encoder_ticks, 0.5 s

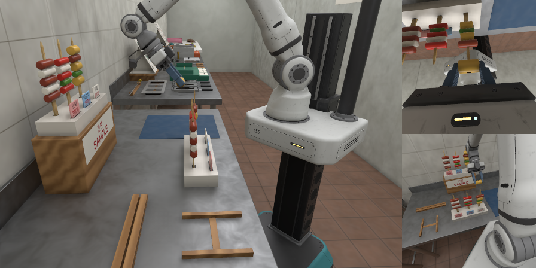R joints 41 27 103 -1 90 -1, 345 -252 262, -50 41 -77, -64 -77 0, 41. Torso joints 532. Base. Camera 908 454 451, -63 -67 -39, -73 68 1
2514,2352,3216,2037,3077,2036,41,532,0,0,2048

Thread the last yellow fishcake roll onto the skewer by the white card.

2515,2308,3290,2038,3041,2035,33,532,0,0,2048
